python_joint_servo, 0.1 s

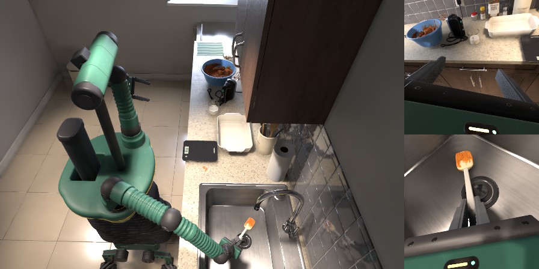R joints 27 85 10 54 49 45 61, 667 -260 769, 40 55 -73, 82 -58 0, 15. L joints 105 6 -20 127 59 83 19, 101 529 1170, 83 26 -49, 6 -92 -37, 110. Torso joints 675. Base. Camera 479 -862 2264, -1 68 -73, 100 3 1
right.servo_j([0.473, 1.478, 0.168, 0.948, 0.863, 0.794, 1.070])
right.gripper.move(0.015)
left.servo_j([1.829, 0.105, -0.349, 2.208, 1.021, 1.454, 0.337])
left.gripper.move(0.110)
torso.move(0.675)
base.move(0.000, 0.000, 0.000)

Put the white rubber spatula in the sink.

right.servo_j([0.473, 1.476, 0.167, 0.951, 0.862, 0.793, 1.071])
right.gripper.move(0.040)
